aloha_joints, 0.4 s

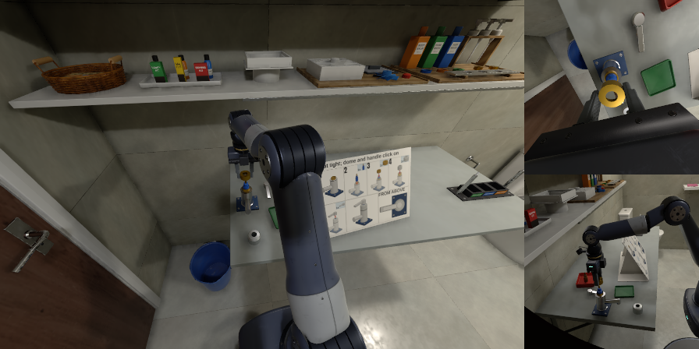R joints -9 41 57 0 83 -166, 596 84 181, -1 0 -100, -9 -100 0, 41. Torso joints 492. Base. Head -12 40. Camera 24 136 667, 74 -16 -65, -21 -98 0
[-0.153, 0.713, 0.998, 0.001, 1.440, -2.898, 0.37, 0.492, 0.000, 0.000, 0.000, -0.210, 0.705]

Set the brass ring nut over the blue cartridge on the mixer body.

[-0.153, 0.735, 1.046, 0.001, 1.371, -2.896, 0.29, 0.492, 0.000, 0.000, 0.000, -0.212, 0.705]
